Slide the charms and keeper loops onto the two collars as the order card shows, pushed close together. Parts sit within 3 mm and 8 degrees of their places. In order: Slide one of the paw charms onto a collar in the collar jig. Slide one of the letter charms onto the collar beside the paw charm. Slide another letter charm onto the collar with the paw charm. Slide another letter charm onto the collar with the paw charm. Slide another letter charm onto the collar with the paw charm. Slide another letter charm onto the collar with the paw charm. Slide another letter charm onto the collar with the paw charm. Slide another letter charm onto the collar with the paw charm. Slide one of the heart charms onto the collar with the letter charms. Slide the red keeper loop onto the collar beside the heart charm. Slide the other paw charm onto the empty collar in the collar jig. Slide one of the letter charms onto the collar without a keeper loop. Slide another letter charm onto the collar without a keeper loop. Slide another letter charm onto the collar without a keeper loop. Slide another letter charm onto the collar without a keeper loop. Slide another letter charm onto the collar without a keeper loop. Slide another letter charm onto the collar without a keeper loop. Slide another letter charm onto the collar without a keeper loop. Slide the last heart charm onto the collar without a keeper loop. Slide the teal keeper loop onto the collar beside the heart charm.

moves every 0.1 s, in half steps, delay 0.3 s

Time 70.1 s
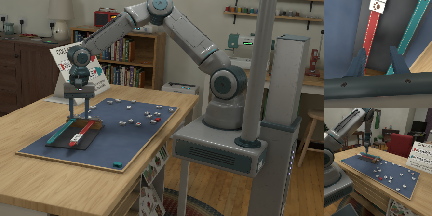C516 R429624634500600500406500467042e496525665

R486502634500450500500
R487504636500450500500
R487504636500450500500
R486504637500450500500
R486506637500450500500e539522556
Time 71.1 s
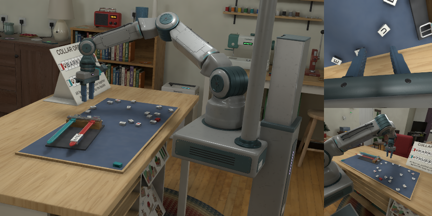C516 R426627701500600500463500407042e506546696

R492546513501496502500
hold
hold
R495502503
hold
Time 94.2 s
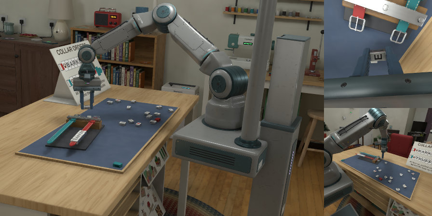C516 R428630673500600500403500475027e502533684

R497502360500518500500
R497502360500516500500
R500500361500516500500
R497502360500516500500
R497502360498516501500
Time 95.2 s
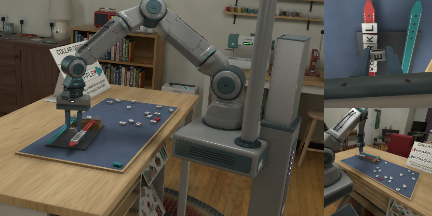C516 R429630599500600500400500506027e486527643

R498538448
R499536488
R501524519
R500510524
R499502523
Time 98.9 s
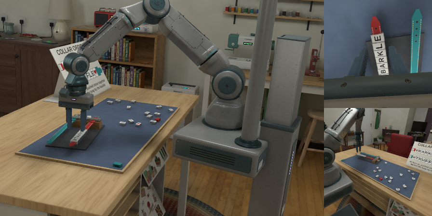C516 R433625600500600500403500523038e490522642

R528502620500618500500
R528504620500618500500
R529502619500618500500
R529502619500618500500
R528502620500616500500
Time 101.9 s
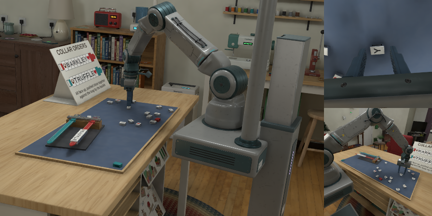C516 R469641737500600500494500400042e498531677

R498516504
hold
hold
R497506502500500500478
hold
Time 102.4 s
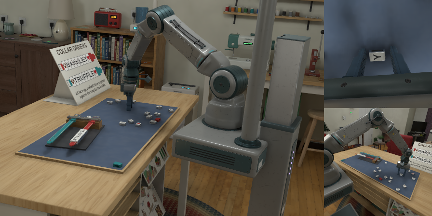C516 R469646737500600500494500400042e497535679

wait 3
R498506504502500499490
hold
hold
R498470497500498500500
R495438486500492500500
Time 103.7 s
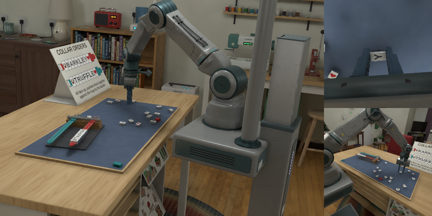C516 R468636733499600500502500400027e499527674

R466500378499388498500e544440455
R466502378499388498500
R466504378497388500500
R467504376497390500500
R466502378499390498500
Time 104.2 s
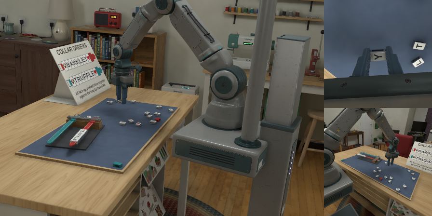C516 R460630700500600501581500442027e505513660

R466502378499388498500
R466502378499388498500
R467504376497388500500
R467502376497388500500
R466502378499388498500
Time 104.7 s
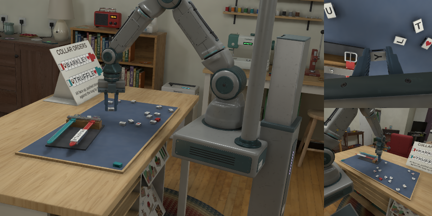C516 R453630672500600500597500525027e506510653

R466502378500390500500
R466504378500390500500
R467504376499388498500e494500475
R466504375499388498500
R466502378499388498500
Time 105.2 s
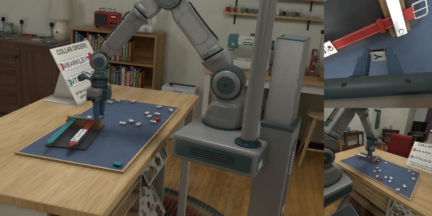C516 R444630637500600500523500597027e501511646

R466502375497388500500
R466502375499390498500
R466504375500392500500
R466508375500398500500
R470520387498422501500
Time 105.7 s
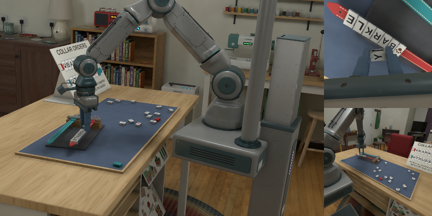C516 R436630606500600500432500573027e491520640

R474532411498450501500
R485538454498474501500
R495534493
R500522517500498500500
R500510522
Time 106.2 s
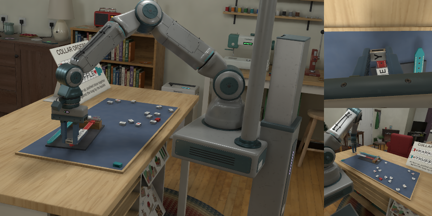C516 R429633578500600500401500514027e482532630

R500504522
R500502522
R499502516
R497502507
hold
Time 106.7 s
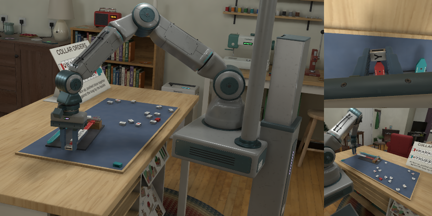C516 R430637582500600500401500512027e482532633

hold
R498502514
R499502530
R503502549
R505502555e524468534
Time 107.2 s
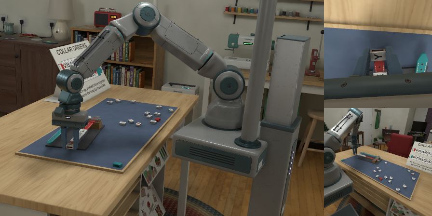C516 R430637584500600500401500512027e482532633

R502502545e522470528
R499502530499500498511e520472515
R498502514
hold
hold
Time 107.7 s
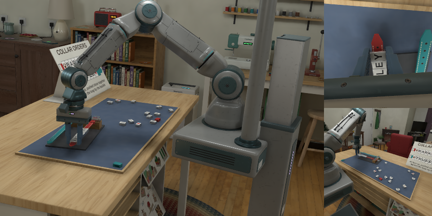C516 R431637595500600500401500512027e484530641

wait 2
R498460504500498500500
R500418510500494500500
R507406520500488500500
R516432530500482500504
R533466555499472498500
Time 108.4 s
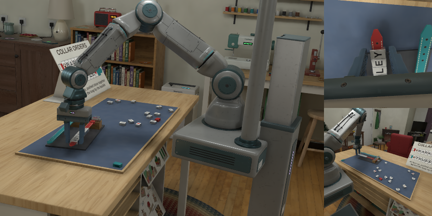C516 R431635596500600500401500512038e485528642

R549488580499464498500
R561500601499458498500
R568504608500454500500e587448566
R572504610500452500500
R572502613500450497500
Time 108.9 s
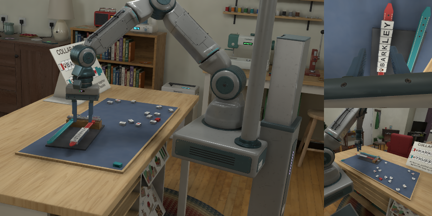C516 R440619609500600500401500489042e500515655

R571502612500450497500
R571502612499452498500
R571502612499452498500
R571502612499452498500
R571504612500450500500e615476539
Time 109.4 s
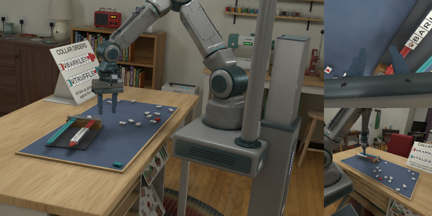C516 R459619637500600500414500448042e520509672

R568504608500452500500
R559508595499458498500
R546518576499464498500
R528552554500466500500
R516586537500468500500
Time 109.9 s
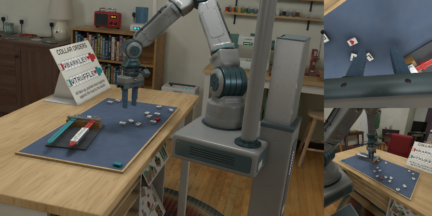C516 R476619662500600500440500420042e538508683

R507596520500478500500
R500580510500488500500
R498546504
R496520501
hold
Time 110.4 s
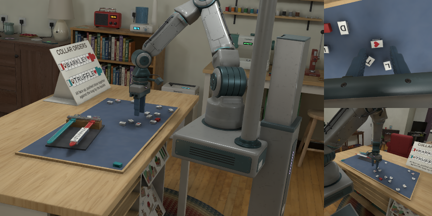C516 R484634675500600500464500407042e541516694

hold
R497502502
hold
hold
R498502504
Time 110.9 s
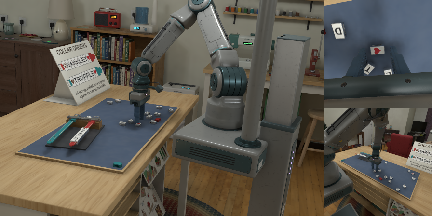C516 R484639675500600500466500406042e538519696

hold
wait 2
R496512501
R496522501
R496530501
R497530502
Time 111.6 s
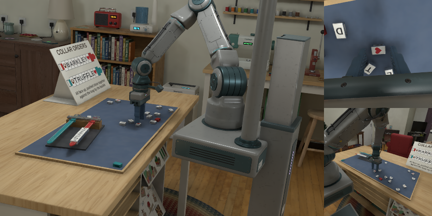C516 R484639676500600500466500406042e538519696

R497524502
R497516502
hold
hold
R497504502500500500478
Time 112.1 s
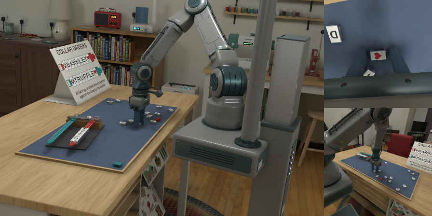C516 R484645676500600500466500406042e535523698

hold
hold
hold
hold
hold
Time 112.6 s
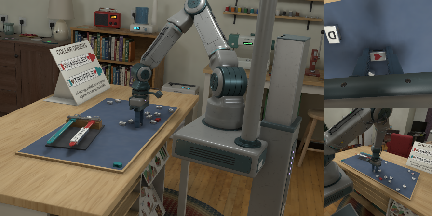C516 R484646676500600500466500406027e535523698

R494468495500502500490
R487432482500506500500e546436458
R469422449502518499500e525430441
R452442417502532499500
R433466391500542500500
R431484380500548500500
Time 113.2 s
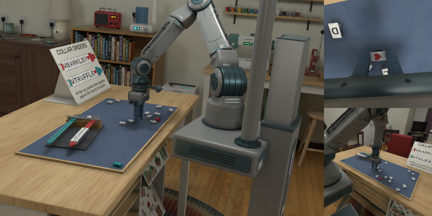C516 R483637673500600500463500407027e537519695

R427496375498552501500
R426500376498552501500
R426502373498552501500
R427502375501552502500
R426502373501552502500
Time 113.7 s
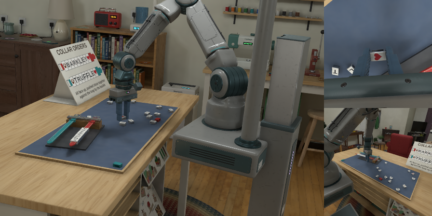C516 R465630642500600500427500432027e517514676

R427502375501552502500
R427502375500552500500e449510409
R426502376498552501500
R426502373500550503500
R428504377500550503500
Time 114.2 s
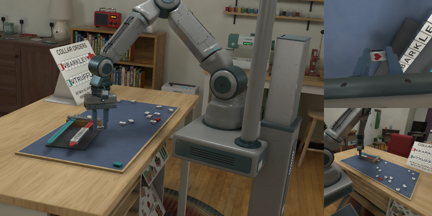C516 R449630613500600500406500466027e500517659

R435516387501542502500
R445530407500530500500
R467536450500516500500
R486534490498508501500
R498522518
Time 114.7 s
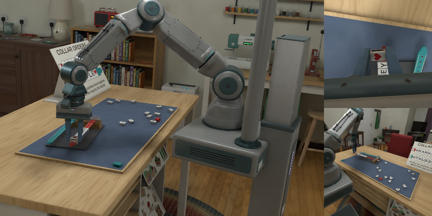C516 R432631583500600500400500507027e485527637

R500512524
R500504524
R500502522
R500502514
hold
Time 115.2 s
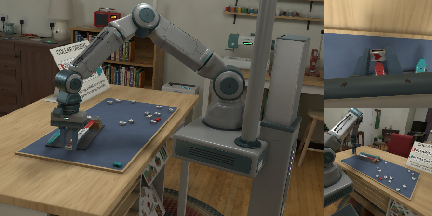C516 R430637582500600500401500512027e481533633

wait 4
R496502498
hold
hold
hold
R499502516
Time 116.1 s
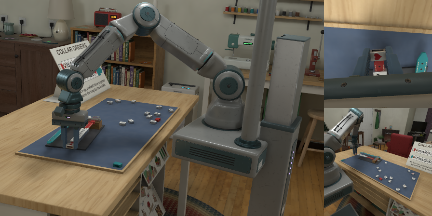C516 R430637584500600500401500512027e482532634

R502502530
R502502548
R502502555
R502502548
R502502530500500500511
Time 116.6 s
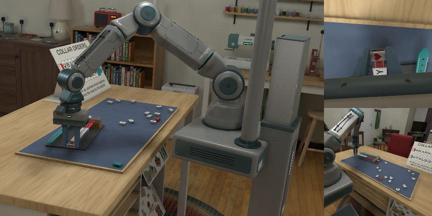C516 R431637587500600500401500512027e482531636

R499502513e516476506
hold
hold
hold
hold
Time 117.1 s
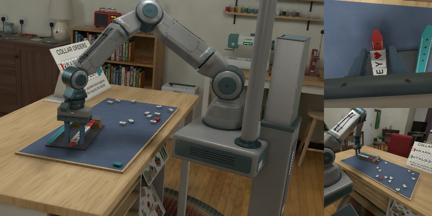C516 R432637596500600500401500512038e484530643

hold
R498458504500498500500
R499418508500496500500
R505406518500492500500
R517434532500488497500
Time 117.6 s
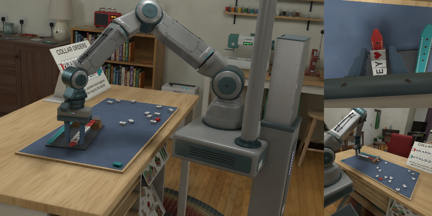C516 R432637596500600500401500512038e484530643

R535466556500482497500
R553488580500474500500
R568500601500468500500
R576502608499464498500
R577504610499462498500e597446562
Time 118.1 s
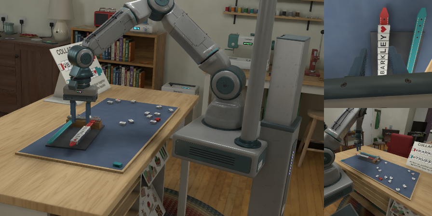C516 R437619604500600500400500501038e494519648

R577502610499462498500
R575502611499462498500
R575502611499462498500
R575504611499462498500
R577502610500462500500
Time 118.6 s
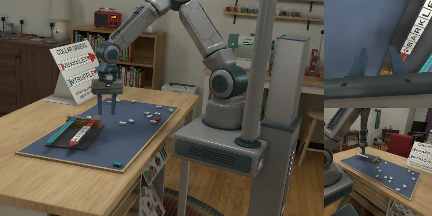C516 R459619634500600500406500466038e516508668

R576502608500462500500
R576502608500462500500e618476522
R572504610499462498500
R574504612499462498500
R575502611500462500500
